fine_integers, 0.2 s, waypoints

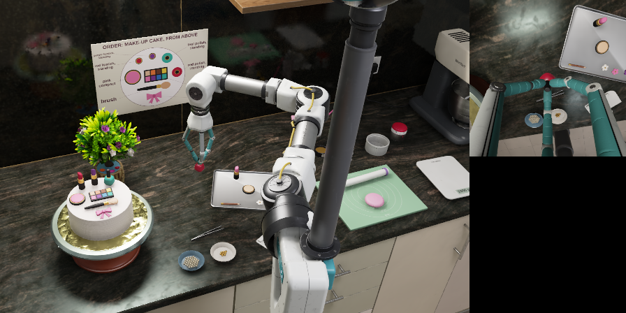R 234 -697 1157, 0 -1 -100, -93 37 0, 8, tips 0 -11 199, 9 5 199, -9 5 199. Base. Camera 244 844 2395, -7 -78 -62, -100 5 5
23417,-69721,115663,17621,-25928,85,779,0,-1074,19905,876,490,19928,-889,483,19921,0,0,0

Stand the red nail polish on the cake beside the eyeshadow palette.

28608,-66094,117859,17645,-25944,52,0,0,-732,19795,365,241,19732,-333,196,19748,-3,9,-1
